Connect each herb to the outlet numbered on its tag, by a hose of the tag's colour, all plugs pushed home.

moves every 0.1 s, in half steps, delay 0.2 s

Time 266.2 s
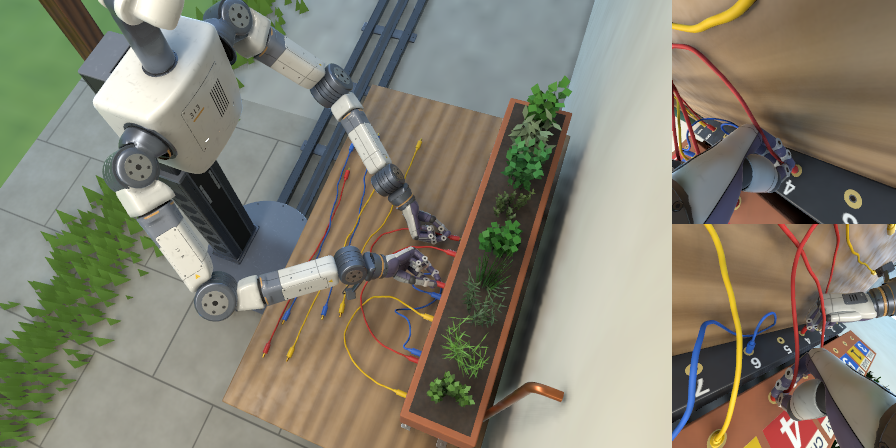C565 R526823353587516453532554578000t513542623i523544623m506558627r490543556l478542550e399793339 L540846397595514473529434570000t517451621i523446624m505452622r490458558l478459552e465802494

L507512498t499516502i500487501
L507512498r500500502l500500502
L507512501i499499500m501498500
Li500502500r500500502l500500502
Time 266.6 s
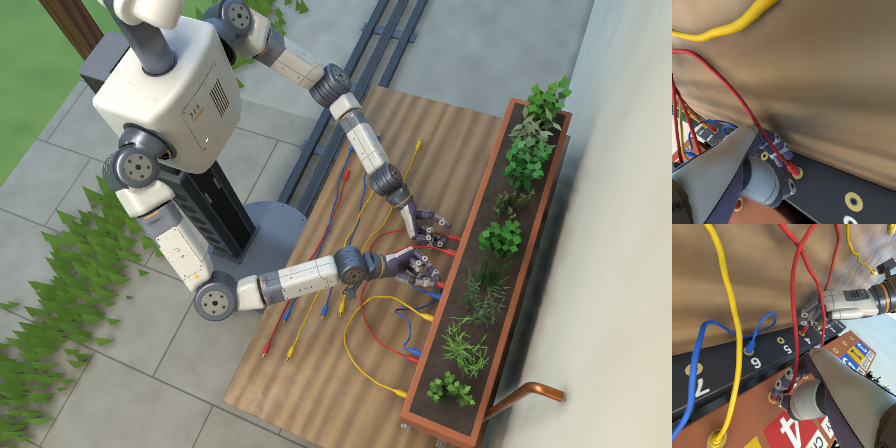C565 R526823353587516453532554578000t513542623i523545623m506558627r490543556l478542550e399793339 L539847398595514473530434570027t515474625i524431625m506433625r490459563l479461557e465802495

L510510498
L510508495r500501501
hold
L510508495
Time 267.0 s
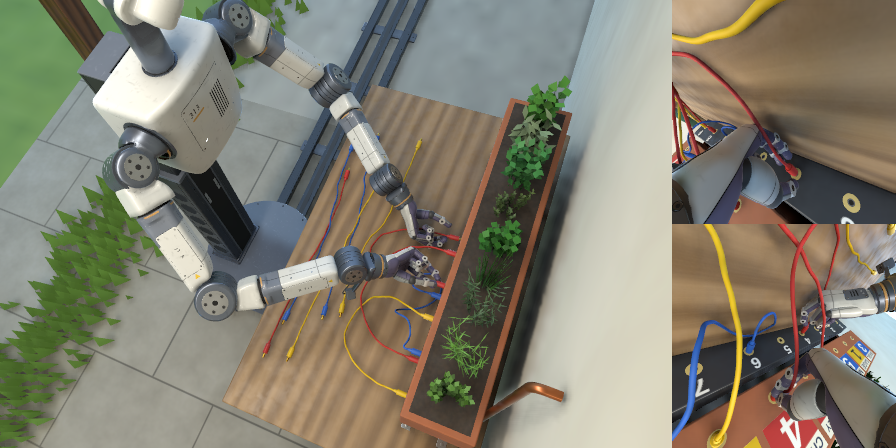C565 R526823353587516453532554578000t513542623i523545623m506558627r490543556l478542550e400793339 L539848398595514473530434570027t515474625i524432625m507432625r490459565l478461559e465802495

Lt500494500i500505500m500505500
hold
Lt500494500i500505500m500505500
Lt500495500i500505500m500505500
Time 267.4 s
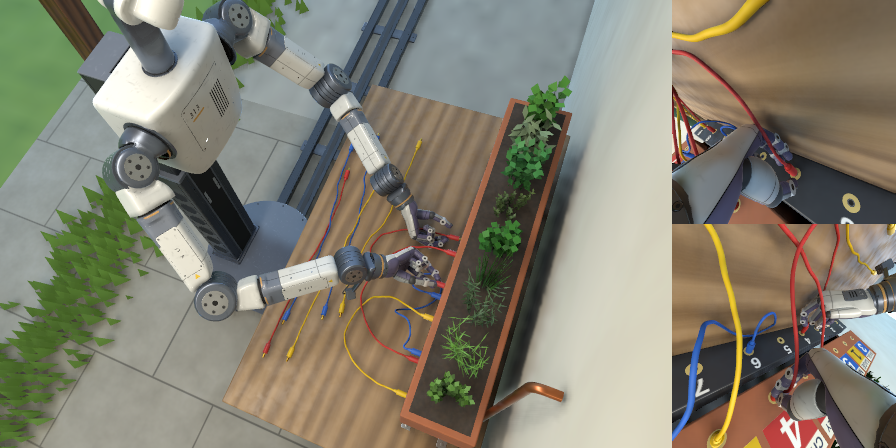C565 R526823353587516453532554578000t513542623i523545623m506558627r490543556l478542550e400793339 L540848398595514473530434570022t515472625i524435625m507435625r490460566l479461559e465802495

Lt500495500i500505500m500505500
Lt500495500i500506500m500505500
Lt500495500i499506500m500503500
L508506497t500495500i499506500m500499500
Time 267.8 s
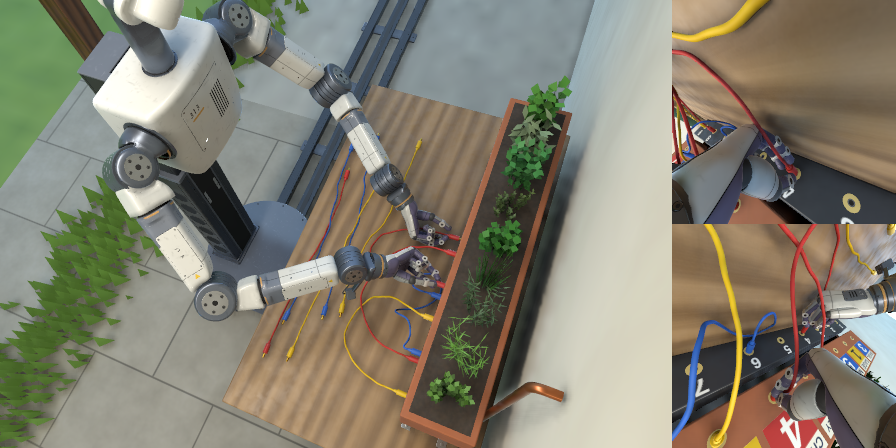C565 R526823353587516453532554578000t513542623i523544623m506558627r490543556l478542550e400793339 L539848398595514473530434570008t515464625i524442626m507441626r490460566l479461559e465802495

Lt500495500i500506500m500498500
Lt500494500i500506499
Lt500494500i500507499
Lt500496500i499504499m500501500
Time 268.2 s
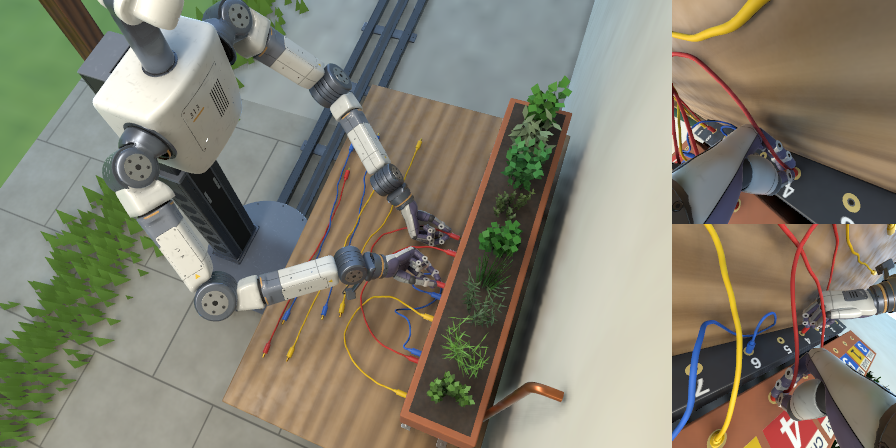C565 R526823353587516453532554578000t513542623i523544623m506558627r490543556l478542550e400793339 L539848398595514473530434570001t515460625i524447626m507441626r490460566l479461559e465802495

Lt500492496i498506498m499505498r500500499
Lt501483494i497510496m499510497r500500497l500500497
Lt502480492i496512495m499511496l501500497
Lt502479492r500500497
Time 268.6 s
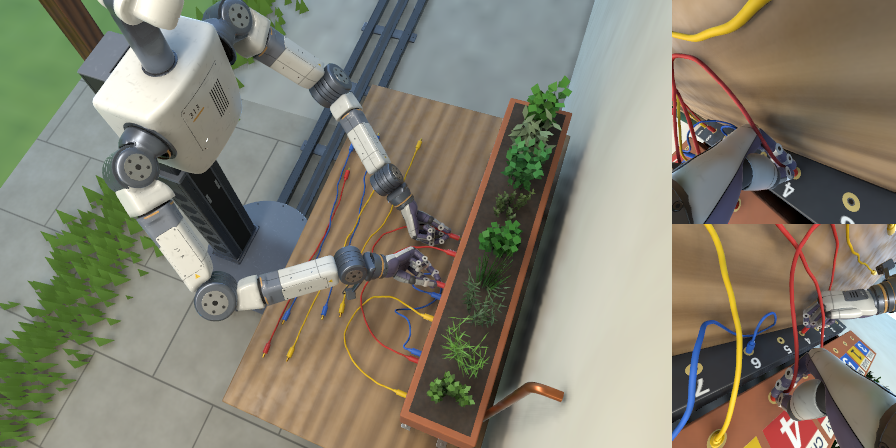C565 R526823353587516453532554578000t513542623i523544623m506558627r490543556l478542550e400793339 L540847398595514473529434570000t515458625i524451625m506443625r490460565l479461559e465802495

Lt502489497i498506498m500502500r500500497l501499498
Lt502490497i498506498l501499498
L505508494r500500497l500500498
L505504491t501488496m500502499l500500498
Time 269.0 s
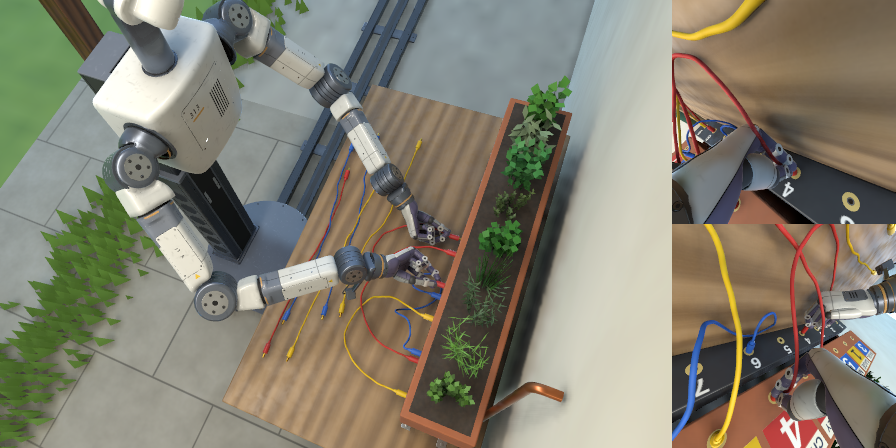C565 R526823353587516453532554578000t513542623i523544623m506558627r490543556l478542550e400793339 L540847398595514473529434570000t514454625i525452625m505450623r490460561l479460555e465802495

L507500490r500499497l500500498
L512500489t501488496l500499498
L516504491r500499498
L519504490t501487495r500499499l500499499
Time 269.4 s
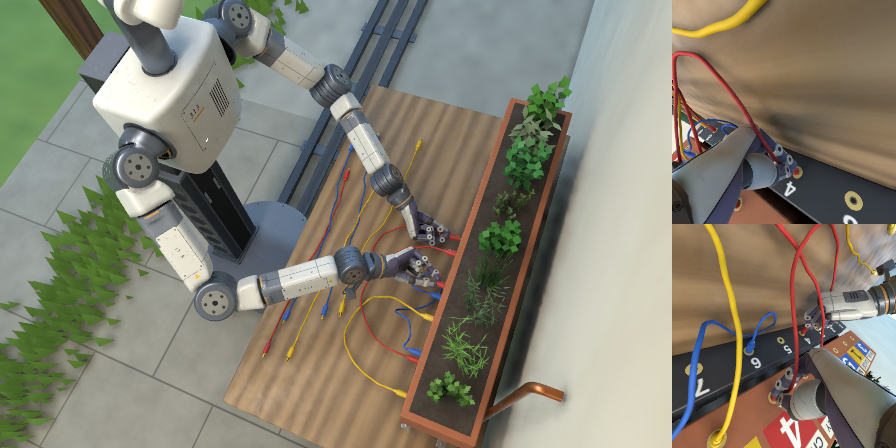C565 R526823353587516453532554578000t513542623i523544623m506558627r490543556l478542550e400793339 L539847397595514473529434570000t515454625i525451625m506449624r490460558l479460553e465802494

L521506492t501485494i496509496m500504498l500499499
Lt502483493m500505498r499499499
Lt502481492i496510495m500506497r499499499
Lt502478491i496511495m500507497
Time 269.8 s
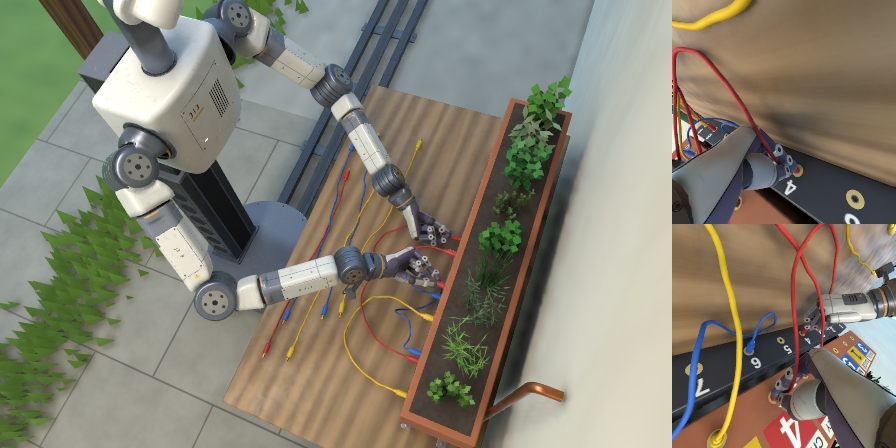C565 R526823353587516453532554578000t513542623i523545623m506558627r490543556l478542550e400793339 L540846397595514473530434569000t515454624i525452625m506449624r490459557l478458551e466801493

Lt503476490i495512495m500507496r500499499
hold
L518510498i494509496
L520512499t501483493i495508497m499505498
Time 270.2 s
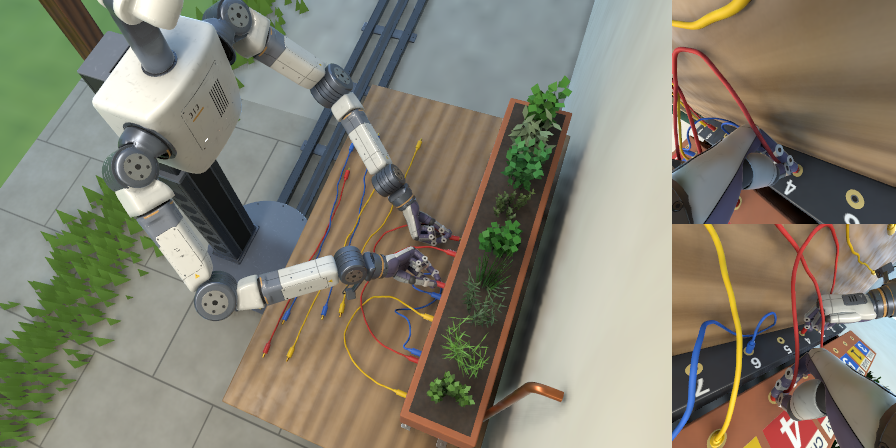C565 R526823353587516453532554578000t513542623i523545623m506558627r490543556l478542550e400793339 L540846397595514473530435569000t516452624i526453625m506449624r490458556l478458551e466801493

L525512499t500489496i496507497m499503499r500500501l500501501
L531510495t501494498i498506498m500500501r500501503l501501502
L536508492r500501504l501501503
L543508491m500500501l501501503
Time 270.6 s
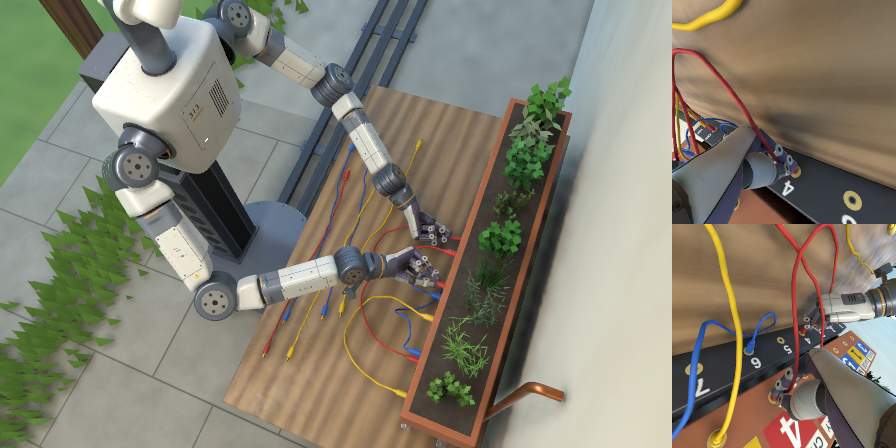C565 R525823353587516453532554578000t513542623i523545624m506558627r490543556l478542550e400793339 L541847397595514472530435569000t515452624i525451625m506450623r490458557l478459552e466801493

L541510494r500500503
L528512498t501491497i498505498
L520506499t502490496i498505498m501501499
L518504495t502489496m501502499r500500499
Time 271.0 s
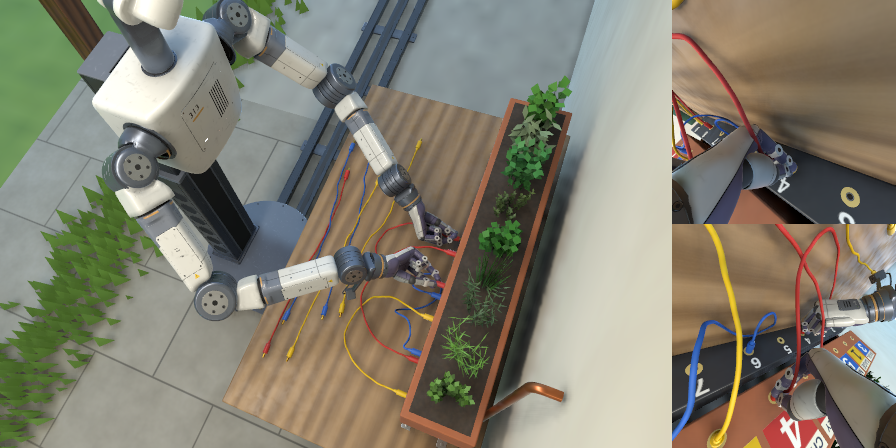C565 R525823353587516453532554578000t513542623i523545624m506558627r490543556l478542550e400793339 L544847396595514472530435569000t514453625i524453625m505449624r490458561l479460555e468799492

L516508491t502488495i497507497m500503498
L515512489t502487495l500500499
L515516492t502485494i497507497m500504498r500500499
L517518496t502484494i497507497l500499499
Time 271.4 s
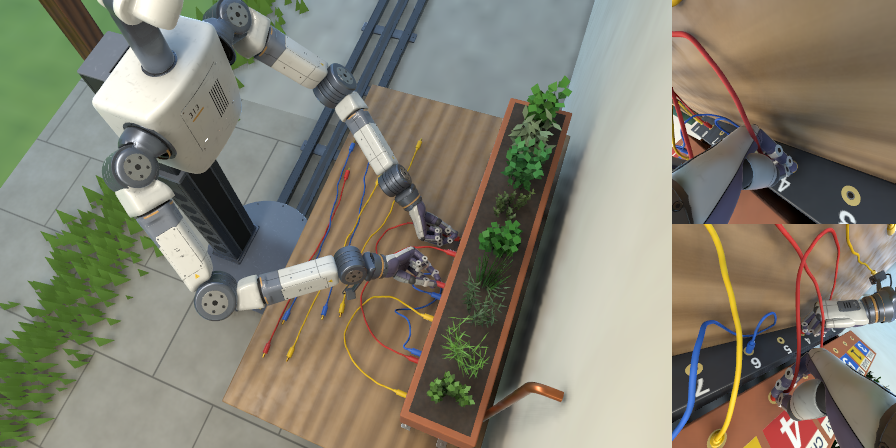C565 R526823353587516453532554578000t513542623i523545624m506558627r490543556l478542550e400793339 L545846396595514472530434569000t514453624i524454624m505450623r490459560l479460555e468799491

L515514498t502483493m500504498r500499498
R526508480 L515510498t503481493i496507497m500505498l500499499
Lt503480492i496508497
L517510496t503479491i496509496r500500499l500500499
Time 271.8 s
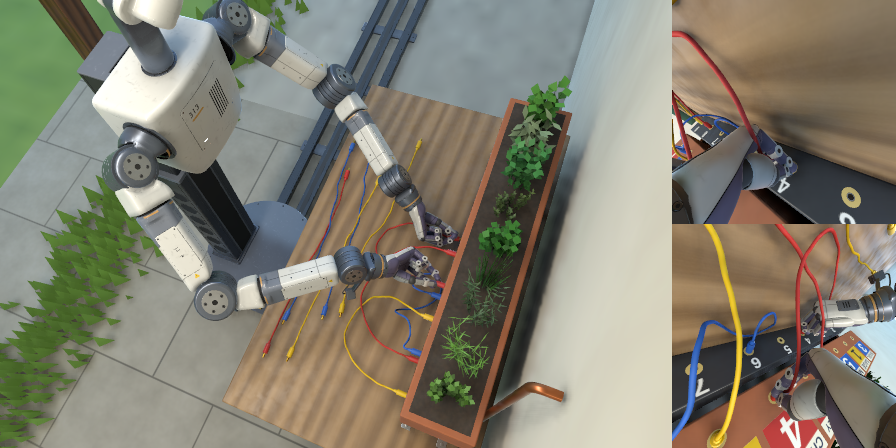C565 R526823353587516453532554578000t513542623i523545624m506558627r490543556l478542550e400793339 L545847396595514472530435570000t514453624i524454624m505450623r490458559l478459553e468799491

Lt503479491m500507497r500500499
Lt503478490i496510495r500500498l500500499
L514510496m500508496
R518506486 L496506502t504478490i498511495r499499499l500499499
R511502491m499484492 L478504507
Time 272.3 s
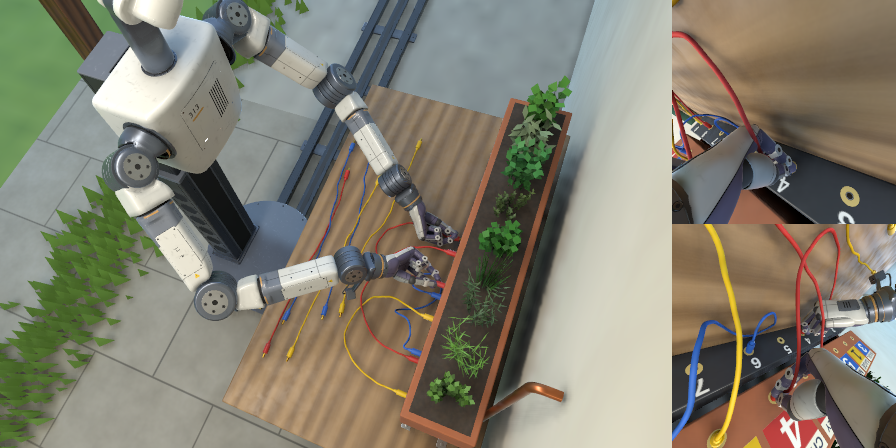C565 R526823353587516453532554578000t513542623i523545624m506558627r490543556l478542550e400793339 L545847396595514472530434569000t512452624i520454624m505449624r490458557l478459552e468799491

R508502494t504511495i499500499m500490494r500499502l500499501 L469504510t505488495i501505498m501504497r500500502l501501501
R505500497t503496500i500512502m500501497r500498506l501498505 L474500511t503508500i502490501m501493500r501503504l502503503
R504500498t502485501i501521502m501508498r500499506l501498508 L488498505t502521501i502483502m501486501r500501505l501503505
Rt502483501m501508498r500498508l501499504 Lt502522501i502480501m501487502r500501504l500501506
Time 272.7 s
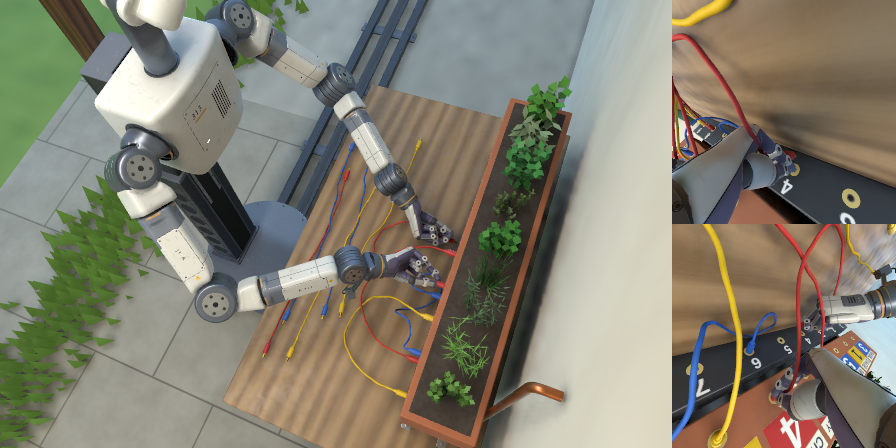C565 R525823353587516453532554578000t513542623i523545623m505558627r490543556l478542551e399793339 L541847398595514473530434569000t513451624i522452625m505448624r490457557l478458552e466801496

Rt500487501i502522502m501507499l500500502 Li501482499m501491501
Ri500510500m500503500l500500502 Li500488498r500500502
Rt500499500i499502500 L499498501r500500502l501500502
R496496502m500499500 Lr500500502
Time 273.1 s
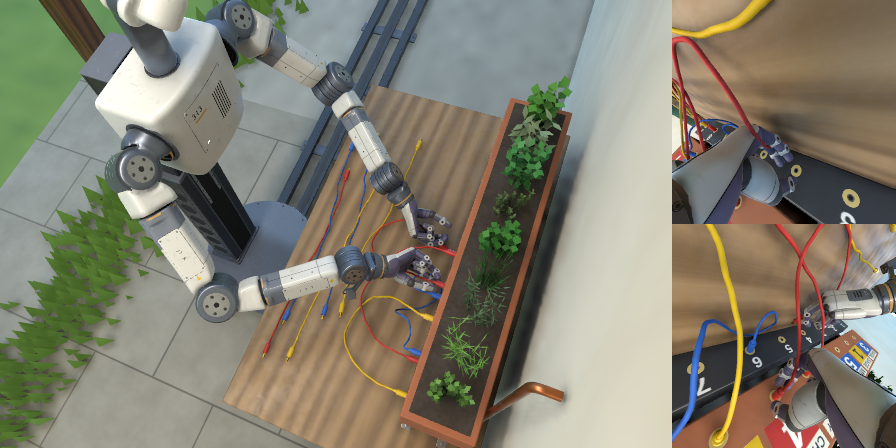C565 R526823353586516452533554577027t515526624i524568625m507568625r490540565l478540557e399793339 L540846398595515473530434569025t515472624i524432625m506433625r490459562l478461558e465802497

R489486506i500497500m500499500 L496492496i499499500r500500502
R481474510l501499501 L491482492i499501501m500501500
R477464511 L490470491i500502501r500501501
R477460511 L488466492i500503501m500501500e500502503
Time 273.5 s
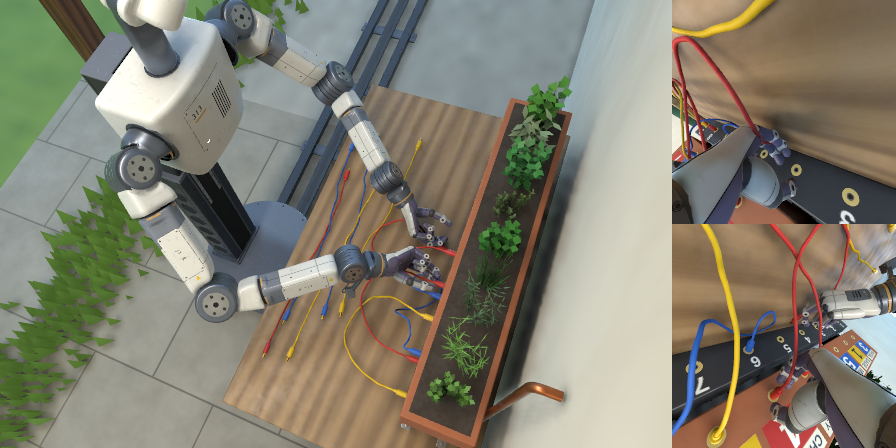C565 R525821354586516452533554577027t515526624i524568625m506568625r490540566l478540559e397794338 L539845398595515473530434569029t515474624i524427624m506432625r490459565l479461560e465802497

R486472506 L491478495i500504500
R496490502 L497492497i500504500
hold
Li500503500
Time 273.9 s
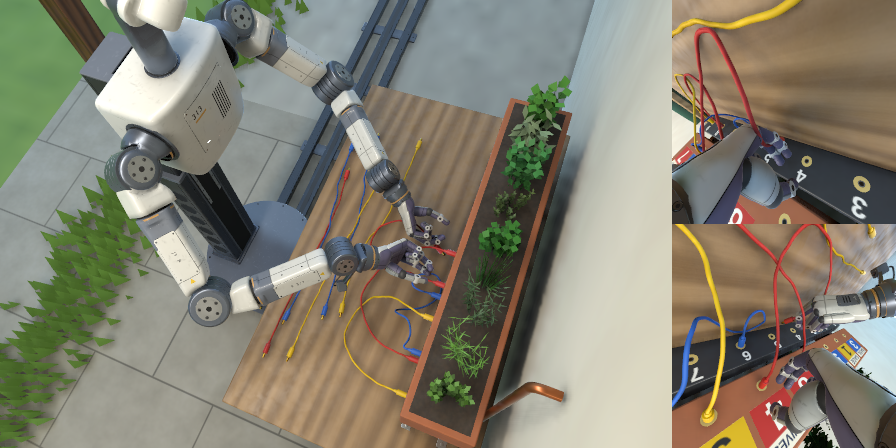C565 R521815355586516452533554577027t515526624i524567625m506568625r490540566l479539560e395793336 L537840397595515473530434569027t515474624i524430625m506433625r490460566l479461560e465802498

hold
Li499502500
hold
Lm500499500
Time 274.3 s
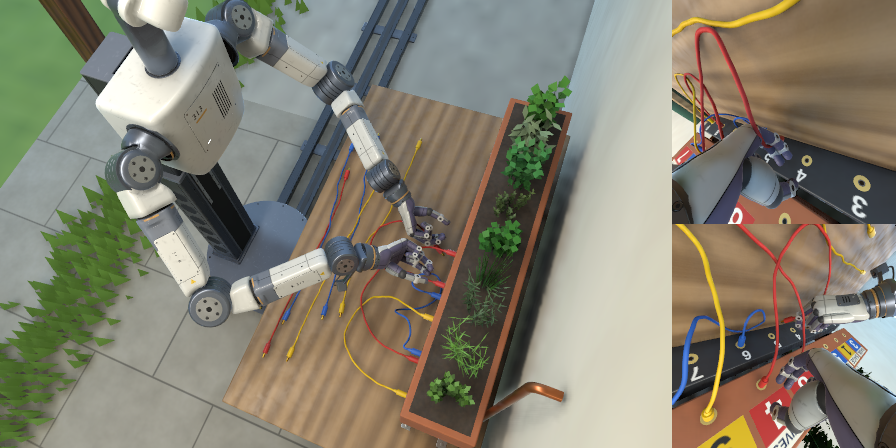C565 R521815355586516452533554577027t515526624i524567625m506568625r490540566l479539560e395793336 L537840397595515473530434569026t515474624i524433625m506433625r490460566l479461560e466802498

hold
hold
hold
L498502511497498506500
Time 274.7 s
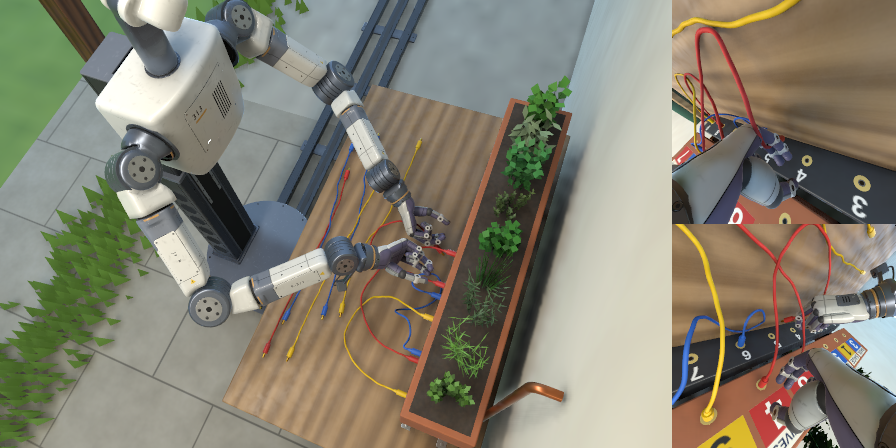C565 R521815355586516452533554577027t515526624i524567625m506568625r490540566l479539560e395793336 L537840397595515473530434569026t515474624i523433625m506433625r490460566l479461560e465802498

L498502523495494512500
L499504540491490519500
L498504547487490523500i501500500
L499506552487488526500
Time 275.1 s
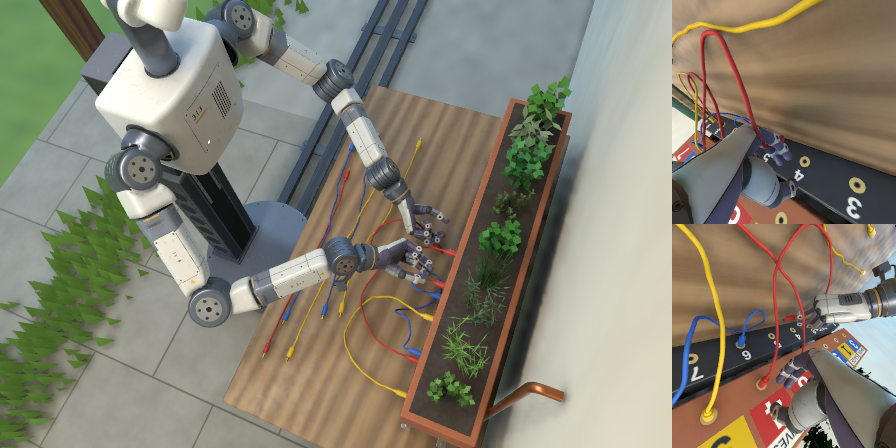C565 R521815355586516452533554577027t515526624i524567625m506568625r490540566l479539560e395793336 L537840400595519475531438572026t515474624i523433625m506433625r490460566l479461560e465802502

L499504552487488526500
L499506555487488526500m500499500
L499506552487488526500i500499500
L498504544488490522500m500500501
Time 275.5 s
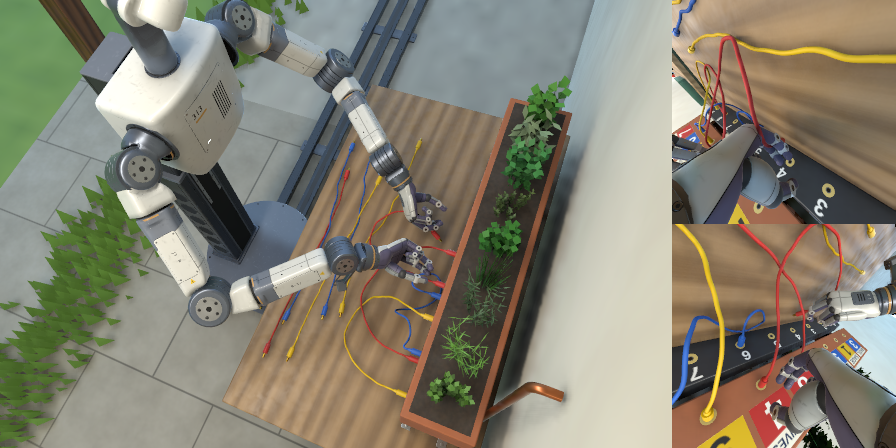C565 R521815355586516452533554577027t515526624i524567625m506568625r490540566l479539560e395793336 L536842411592535480535451580026t515474624i524433625m506433625r490460566l479461560e466800512

L499502531492494515500i499499500m500501500
L499502516496496507500m500501500
R500500500
hold
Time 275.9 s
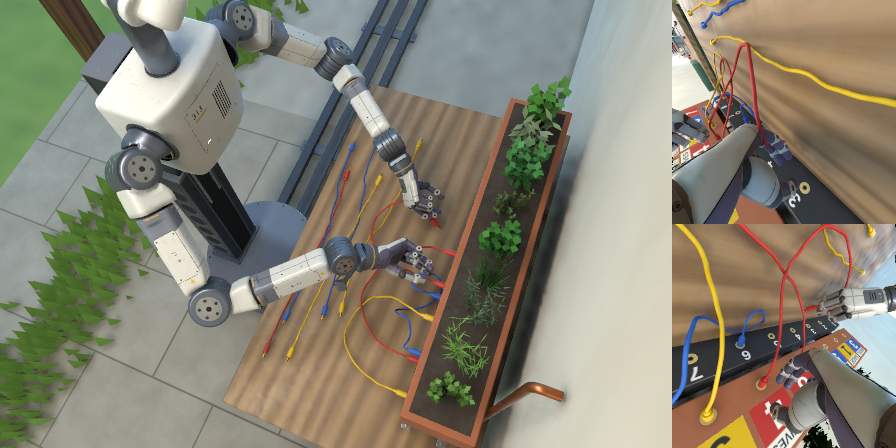C565 R521815355586516452533554577027t515526624i524567625m506568625r490540566l479539560e395793336 L536843419588545483536462585026t515474624i524433625m506432626r490460566l479461560e466798517

hold
hold
hold
L501502501
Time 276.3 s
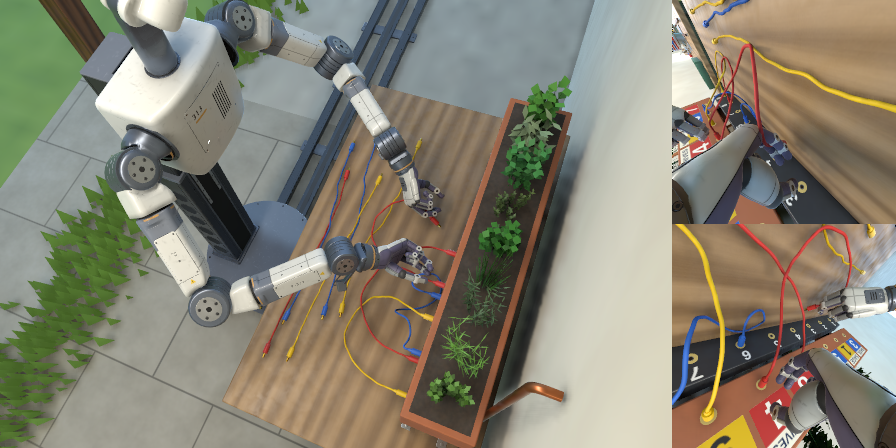C565 R521815355586516452533554577027t515526624i524567625m506568625r490540566l479539560e395793336 L536843419587546483536462585026t515474624i523432625m506432625r490460566l479461560e466798518

Li500501500
hold
hold
hold
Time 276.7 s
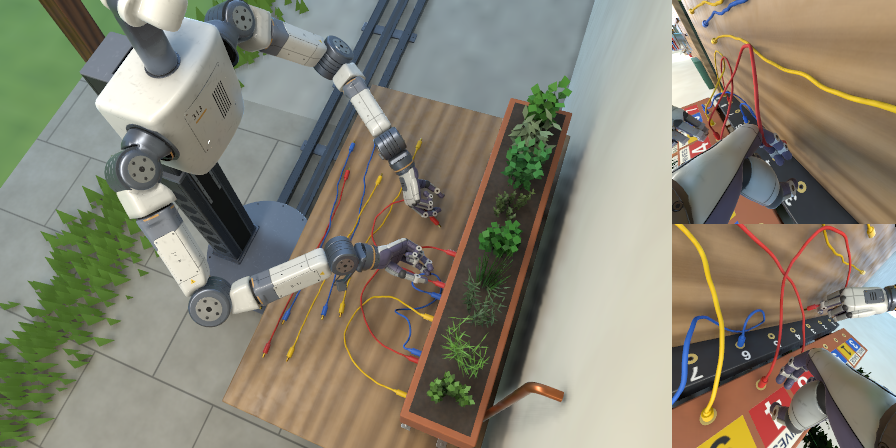C565 R521815355586516452533554577027t515526624i524567625m506568625r490540566l479539560e395793336 L536844420587546484536462585026t515474624i523433625m506433625r490460566l479461560e466798518

Lt502499500i500497500
Lt522492499i502482501m500490503r500501503
Lt544471489i503452493m500466504r499496527l500501509
Lt548452473i503441483m499437492r495460553l494486535
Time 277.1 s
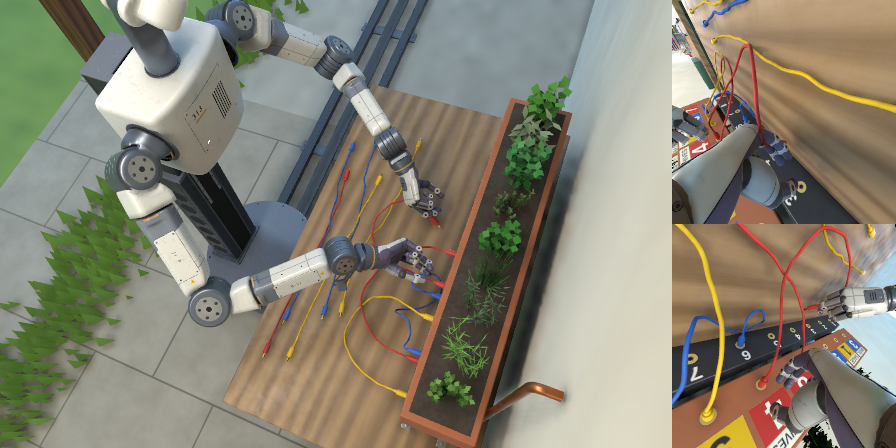C565 R521815356586516452533554577027t515526624i524567625m506568625r490540566l479539560e395793336 L536844420587546484536462585026t516474624i523433625m506433625r490460566l479461560e466798518

Lt527442459i501447474m498429475r492407536l483447541
Lt498448459i500473482r494402502l479421516
Li499488489r497436478l485433491
Lt494488489i499498498m500495495l496468484
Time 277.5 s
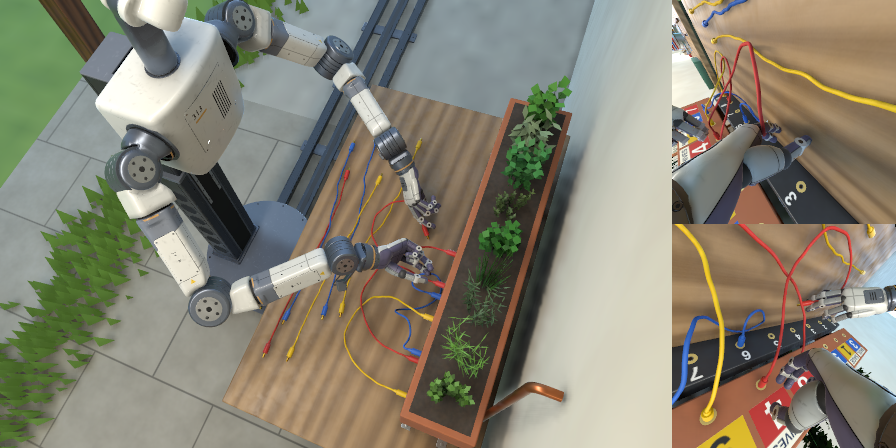C565 R521815355586516452533554577027t515526624i524567625m506568625r490540566l479539560e395793336 L536844420587546484536462585043t570429600i527371611m505370621r485420621l474446597e466798518

Lt499503504i500505505m500517512r500500501l501491492
Lt495511514i502515512m500570520r502538520l503514510
Lt484517518i503519514m501604487r506589508l510557513
Lt476517513i502521513m501585449r507597462l517580484
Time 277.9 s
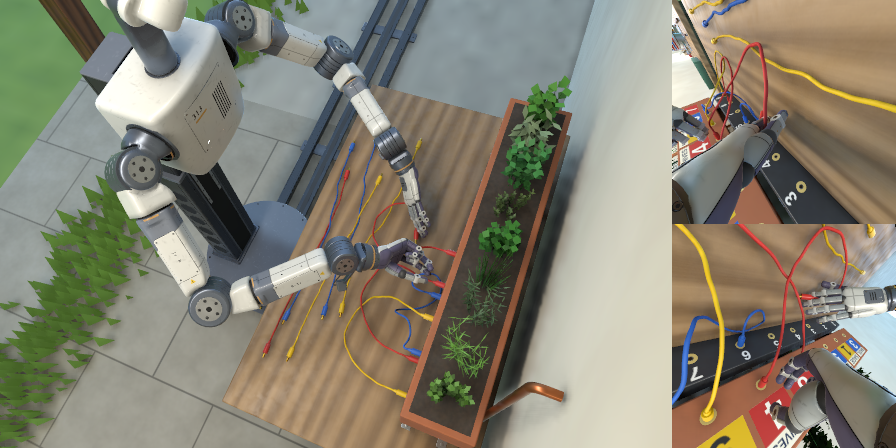C565 R521815355586516452533554577027t515526624i524567625m506568625r490540566l479539560e395793336 L536844420587546484536462585024t561401578i527363605m504360614r482360603l460380589e466798518

Lt478512508m501540442r505562441l514561457
Lt489507503i500510505l510524455
Lt496503500m500500490l503502477
Lt500502499m500499496r500499494
